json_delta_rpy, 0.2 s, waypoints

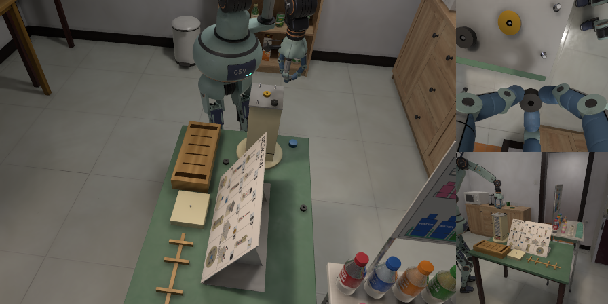R 477 -30 354, 1 0 -100, -64 77 0, 18, tips 0 -18 146, 14 8 146, -14 8 146. Base. Camera 1316 -690 1041, -62 32 -72, 44 90 3

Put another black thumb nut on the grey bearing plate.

{"arm": {"position": {"x": -22.1, "y": -22.6, "z": 10.0}, "rotation": {"roll": -0.2, "pitch": 0.6, "yaw": 18.7}, "grip": 0.03, "thumb": {"thumb_x": 0.0, "thumb_y": 8.2, "thumb_z": -3.4}, "index": {"index_x": -10.3, "index_y": -5.8, "index_z": -5.3}, "middle": {"middle_x": 9.6, "middle_y": -6.2, "middle_z": -4.6}}, "base": {"forward": 0.1, "left": 0.2, "turn_left": 0.0}}
